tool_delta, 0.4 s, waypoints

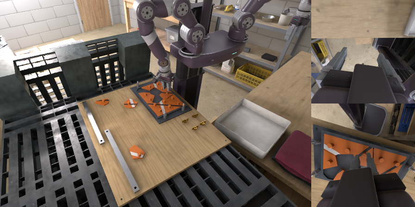R 62 697 964, 12 98 18, 83 0 -56, 23. L 872 465 1195, 0 100 0, -87 0 -50, 94. Base. Camera 1672, -1 65 76, 100 1 0

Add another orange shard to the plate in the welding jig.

R462454476492489501500 L500500500500500500500 B500500500
